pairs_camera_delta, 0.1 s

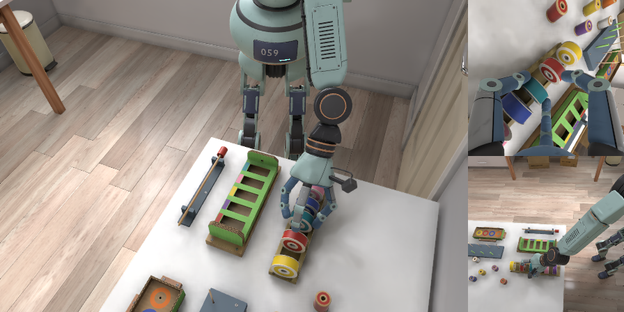R 142 138 792, -21 95 23, -97 -17 -17, 58, tips 0 -37 147, 32 18 146, -33 19 147. Camera 757, -6 -65 -76

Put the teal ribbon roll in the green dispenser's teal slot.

position x=+0 y=+0 z=+0 grip=-28 thumb thumb_x=+0 thumb_y=+11 thumb_z=-3 index index_x=-13 index_y=-7 index_z=-4 middle middle_x=+14 middle_y=-9 middle_z=-4
